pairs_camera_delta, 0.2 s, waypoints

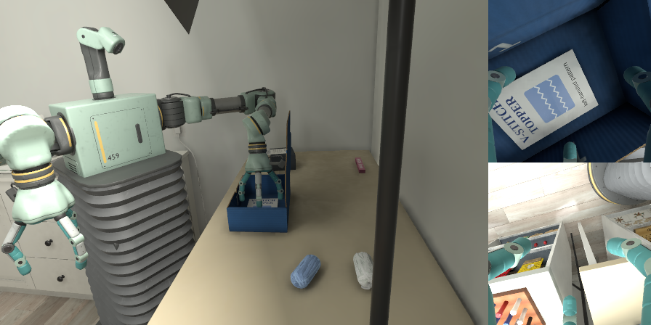R -350 177 580, 8 94 32, 83 -24 51, 95, tips 0 -56 146, 48 27 146, -48 28 147. L 54 118 991, 6 100 7, -10 7 -99, 132, tips 0 74 147, 64 -37 147, -64 -36 147. Base. Camera 1273, -9 -94 -32

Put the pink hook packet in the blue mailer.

R: position x=+0 y=+0 z=+0 grip=+1 thumb thumb_x=+0 thumb_y=+0 thumb_z=+0 index index_x=+0 index_y=+0 index_z=+0 middle middle_x=+0 middle_y=+0 middle_z=+0 | L: position x=-3 y=-36 z=-12 rotation rx=+0.1 ry=+0.0 rz=+0.1 grip=+1 thumb thumb_x=+0 thumb_y=+0 thumb_z=+0 index index_x=+1 index_y=+0 index_z=+0 middle middle_x=+0 middle_y=+0 middle_z=+0
